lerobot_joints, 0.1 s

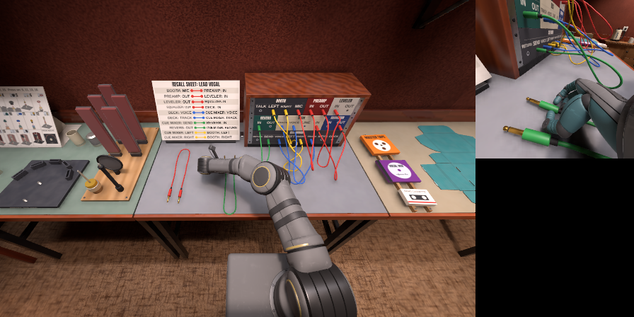R joints -10 80 45 62 77 -85 0, 606 171 -1, 63 -4 -78, -5 -100 0, 8, tips 15 25 91, 15 54 92, 5 37 62. Torso joints 561. Base. Head 0 49. Camera 18 159 711, 66 0 -75, 0 -100 0
{"j1.pos": -9.7, "j2.pos": 79.8, "j3.pos": 45.2, "j4.pos": 61.9, "j5.pos": 77.2, "j6.pos": -84.6, "j7.pos": 0.3, "grip.pos": 10, "thumb_x.pos": 14.7, "thumb_y.pos": 24.5, "thumb_z.pos": 90.6, "index_x.pos": 14.9, "index_y.pos": 54.1, "index_z.pos": 91.9, "middle_x.pos": 5.1, "middle_y.pos": 36.6, "middle_z.pos": 62.4, "t1.pos": 561.1, "forward.pos": 0.0, "left.pos": 0.0, "turn_left.pos": 0.0, "pan.pos": -0.1, "tilt.pos": 48.8}

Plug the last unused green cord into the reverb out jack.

{"j1.pos": -9.9, "j2.pos": 80.3, "j3.pos": 45.0, "j4.pos": 61.5, "j5.pos": 77.1, "j6.pos": -84.3, "j7.pos": 0.4, "grip.pos": 11, "thumb_x.pos": 14.6, "thumb_y.pos": 23.8, "thumb_z.pos": 90.4, "index_x.pos": 14.9, "index_y.pos": 53.9, "index_z.pos": 91.4, "middle_x.pos": 5.1, "middle_y.pos": 36.6, "middle_z.pos": 62.7, "t1.pos": 561.1, "forward.pos": 0.0, "left.pos": 0.0, "turn_left.pos": 0.0, "pan.pos": -0.1, "tilt.pos": 48.8}
